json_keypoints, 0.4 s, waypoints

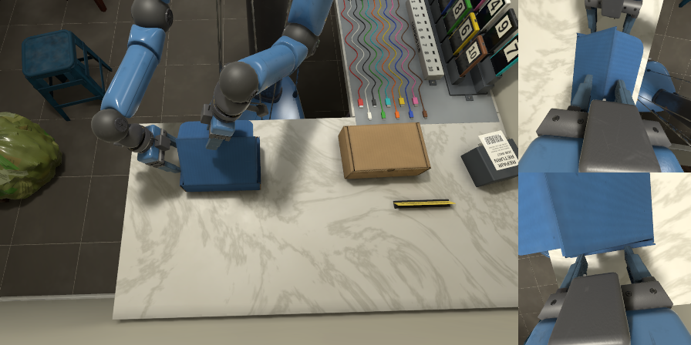R 565 -54 80, -15 39 -91, 93 37 0, 70. L 511 58 192, 19 -33 -92, -93 -35 -7, 44. Base. Camera 765 280 857, -29 -11 -95, -33 94 -1
{"right": {"points": [582.8, -100.8, 189.3, 523.3, -70.6, 79.9, 606.9, -37.9, 80.4]}, "left": {"points": [488.2, 97.4, 302.7, 481.5, 46.6, 189.5, 541.3, 69.1, 194.0]}, "base": [0.0, 0.0, 0.000]}

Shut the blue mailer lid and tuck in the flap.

{"right": {"points": [582.6, -100.5, 179.4, 523.0, -70.3, 70.0, 606.9, -37.8, 70.3]}, "left": {"points": [446.7, 80.6, 279.0, 458.9, 37.4, 163.2, 517.2, 59.1, 179.0]}}
